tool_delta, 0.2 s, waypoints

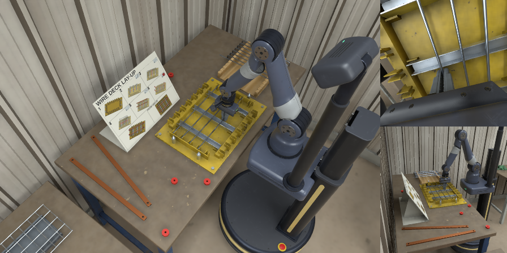R 176 1338 1009, 0 100 0, -80 0 60, 5. Base. Camera 2220, 0 81 58, 100 0 0

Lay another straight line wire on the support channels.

R500500500500500500511 B500500500
